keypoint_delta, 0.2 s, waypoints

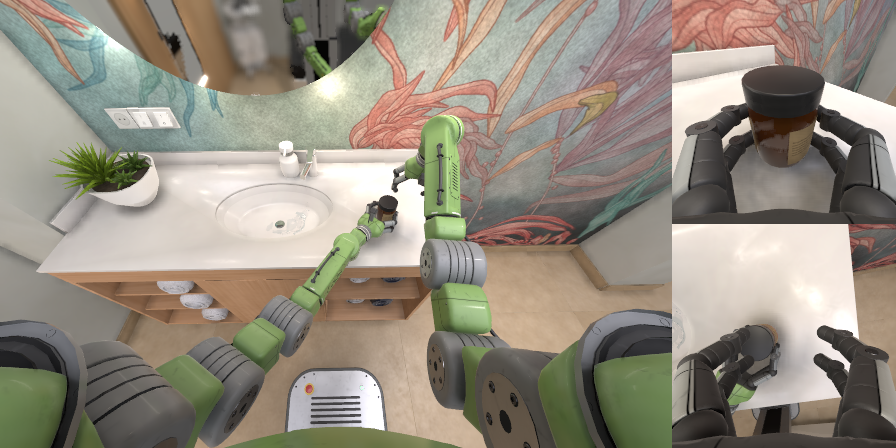R 248 550 569, 0 96 29, 99 4 -14, 74, tips 18 -45 146, 18 45 147, -18 44 147, -18 -46 146. L 189 684 566, 62 22 75, 77 1 -64, 57, tips 18 35 145, 18 -38 147, -18 -38 147, -18 35 145. Camera 722, 0 80 60, 100 0 0

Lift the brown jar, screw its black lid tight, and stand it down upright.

R513498492504495513496495521t500500500i500500500m500500500 L500501500489499510512500491t500470490i500547481m500548480r500456483
